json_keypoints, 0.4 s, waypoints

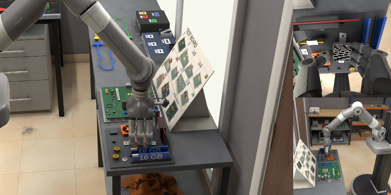R 616 -101 45, 0 -1 -100, -19 -98 1, 52, tips 0 -38 175, 30 37 178, 0 37 178, -30 37 178. Camera 272 -1519 1106, 21 83 -52, 97 -23 3
{"arm": {"points": [615.9, -100.5, 165.1, 623.1, -65.6, 44.9, 609.2, -136.8, 45.3], "thumb": [0.0, -38.5, 175.4], "index": [30.3, 37.2, 177.8], "middle": [0.0, 37.3, 177.6], "ring": [-30.3, 37.1, 177.6]}}

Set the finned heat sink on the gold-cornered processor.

{"arm": {"points": [617.9, -89.8, 215.7, 624.7, -62.6, 95.6, 611.5, -118.6, 95.9], "thumb": [0.0, -19.6, 170.5], "index": [30.3, 25.8, 175.9], "middle": [0.0, 26.9, 175.7], "ring": [-30.3, 26.6, 175.7]}}
